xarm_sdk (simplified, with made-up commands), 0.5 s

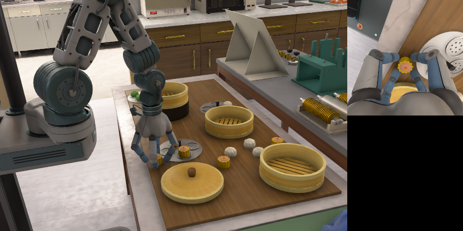R 351 -57 745, -1 0 -100, 96 -28 -1, 46, tips 0 -33 157, 32 0 157, 0 32 158, -32 0 157. Base. Camera 215 -960 1306, 20 89 -42, 97 -24 -5
arm.set_servo_cartesian([351.0, -57.4, 744.9, -179.7, 0.0, 74.0])
arm.set_gripper_position(244)
arm.move_thumb(0.0, -32.7, 157.0)
arm.move_index(32.4, 0.0, 157.2)
arm.move_middle(0.0, 32.4, 157.5)
arm.move_ring(-32.4, 0.0, 157.3)
base.move(0.0, 0.0, 0.0)

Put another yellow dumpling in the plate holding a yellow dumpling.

arm.set_servo_cartesian([351.2, -57.2, 745.1, -179.8, -0.1, 74.0])
arm.set_gripper_position(126)
arm.move_thumb(0.0, -21.7, 157.0)
arm.move_index(21.4, 0.0, 157.2)
arm.move_middle(0.0, 20.4, 157.5)
arm.move_ring(-20.4, 0.0, 157.3)
base.move(0.1, 0.0, 0.0)
